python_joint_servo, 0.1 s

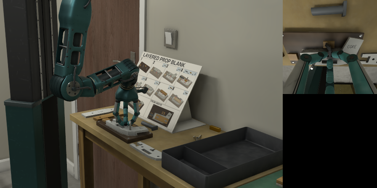R joints -57 -19 121 33 -79 126, 151 219 52, -2 -1 -100, 37 -93 0, 16, tips 0 -16 152, 13 8 152, -15 9 152. Torso joints 811. Base. Camera 640 -1246 607, -27 92 -27, 96 28 1
arm.servo_j([-0.988, -0.332, 2.114, 0.578, -1.382, 2.200])
arm.gripper.move(0.016)
arm.move_thumb(0.000, -0.016, 0.152)
arm.move_index(0.013, 0.008, 0.152)
arm.move_middle(-0.015, 0.009, 0.152)
torso.move(0.811)
base.move(0.000, 0.000, 0.000)

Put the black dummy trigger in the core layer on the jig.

arm.servo_j([-0.989, -0.331, 2.137, 0.576, -1.401, 2.213])
arm.gripper.move(0.018)
arm.move_thumb(0.000, -0.017, 0.152)
arm.move_index(0.015, 0.009, 0.152)
arm.move_middle(-0.015, 0.009, 0.151)
